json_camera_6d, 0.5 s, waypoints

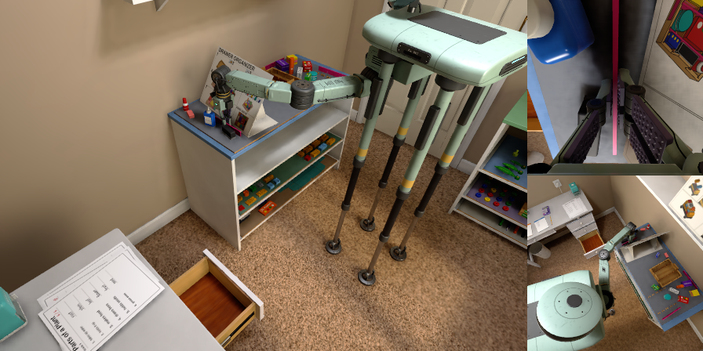R -183 -254 1583, -1 73 69, 69 -49 53, 4. Base. Camera 1695, 1 -72 -69
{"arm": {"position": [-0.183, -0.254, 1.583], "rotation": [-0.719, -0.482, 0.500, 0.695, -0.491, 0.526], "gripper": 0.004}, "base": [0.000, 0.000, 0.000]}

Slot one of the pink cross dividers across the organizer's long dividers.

{"arm": {"position": [-0.156, -0.350, 1.509], "rotation": [-0.713, -0.484, 0.508, 0.701, -0.490, 0.519], "gripper": 0.000}, "base": [0.000, 0.000, 0.000]}
